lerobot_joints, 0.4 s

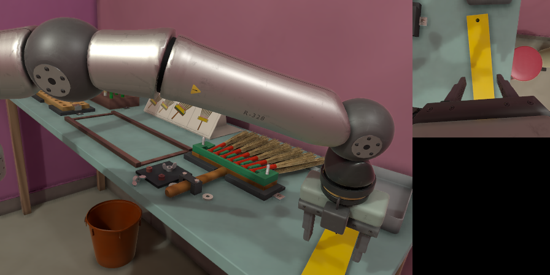R joints 22 73 24 33 -7 68 -63, 789 -138 57, 20 23 -95, 76 -65 0, 68. Torso joints 535. Camera 513 -521 373, 13 93 -34, 99 -11 8
{"j1.pos": 21.6, "j2.pos": 73.4, "j3.pos": 24.2, "j4.pos": 33.0, "j5.pos": -7.5, "j6.pos": 67.6, "j7.pos": -62.9, "grip.pos": 62, "t1.pos": 534.7}

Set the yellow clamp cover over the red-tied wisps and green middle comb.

{"j1.pos": 18.4, "j2.pos": 78.5, "j3.pos": 22.4, "j4.pos": 26.8, "j5.pos": -8.9, "j6.pos": 69.0, "j7.pos": -61.8, "grip.pos": 62, "t1.pos": 534.7}
